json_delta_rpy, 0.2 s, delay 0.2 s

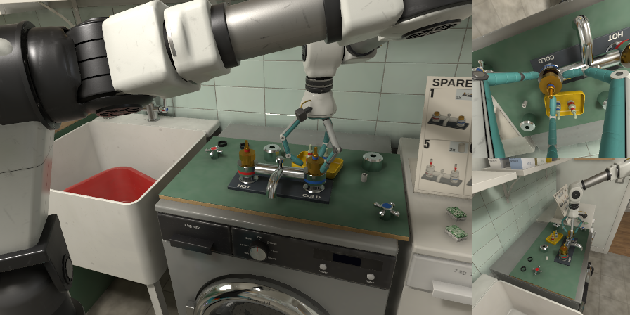R 209 -618 937, 0 0 -100, 99 11 0, 58, tips 0 -35 185, 31 14 181, -30 22 184. Base. Camera -461 -253 1383, 85 -21 -48, -27 -96 -6

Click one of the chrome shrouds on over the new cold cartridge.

{"arm": {"position": {"x": 1.8, "y": -7.1, "z": 15.6}, "grip": 0.35}}
